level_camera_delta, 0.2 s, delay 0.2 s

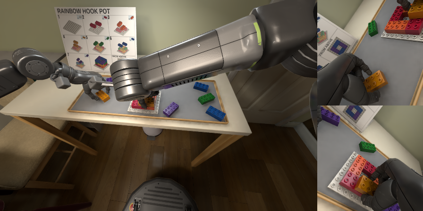R -59 337 281, 2 100 2, 12 -2 99, 16, tips 15 24 124, 15 65 125, 6 45 63, -10 43 56, -22 41 51. L -266 354 341, 0 100 -1, -65 -1 -76, 25, tips 15 -19 124, 15 -75 125, 6 -44 74, -10 -40 66, -21 -39 60. Base. Head 6 39. Camera 1202, -2 79 61, 100 2 0

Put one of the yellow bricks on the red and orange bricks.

R500492500498500500504t500497500i500503500m500500500r500500500l501500500 L500499501500500500499t500500500i500500501m500500500r500500500l500500500 B500500500 E500500
